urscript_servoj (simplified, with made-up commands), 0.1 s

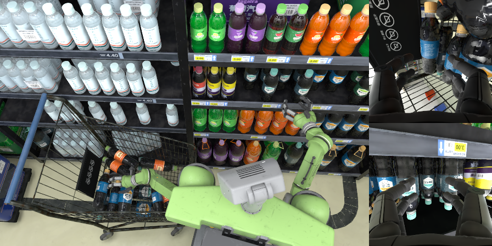R joints 8 -20 73 89 62 -87 -87, 606 -122 1147, 85 47 -26, -48 88 0, 60, tips 19 -38 147, 18 38 146, -18 37 147, -18 -37 146. L joints 70 -8 18 68 -40 -49 76, 126 705 660, -28 79 -55, 7 -56 -83, 69, tips 19 43 147, 18 -43 146, -18 -43 147, -18 43 147. Torso joints 640. Base. Camera -250 86 2432, 43 17 -88, 27 -96 -5
right: servoj([0.1336, -0.3556, 1.2776, 1.5481, 1.0879, -1.5252, -1.5158])
right: rq_move(135)
right: set_thumb([0.019, -0.038, 0.147])
right: set_index([0.018, 0.038, 0.146])
right: set_middle([-0.018, 0.037, 0.147])
right: set_ring([-0.018, -0.037, 0.146])
left: servoj([1.2150, -0.1424, 0.3119, 1.1836, -0.7060, -0.8514, 1.3217])
left: rq_move(115)
left: set_thumb([0.019, 0.043, 0.147])
left: set_index([0.018, -0.043, 0.146])
left: set_middle([-0.018, -0.043, 0.147])
left: set_ring([-0.018, 0.043, 0.147])
set_torso([0.640])
set_base([0.000, 0.000, 0.0000])

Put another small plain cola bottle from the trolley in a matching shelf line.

right: servoj([0.1323, -0.3557, 1.2777, 1.5483, 1.0865, -1.5251, -1.5153])
right: set_thumb([0.019, -0.038, 0.146])
right: set_index([0.018, 0.038, 0.147])
left: servoj([1.2469, -0.0661, 0.2722, 1.1053, -0.7475, -0.7931, 1.3281])
left: rq_move(114)
left: set_thumb([0.019, 0.043, 0.146])
left: set_index([0.018, -0.043, 0.147])
set_base([0.000, 0.000, -0.0003])
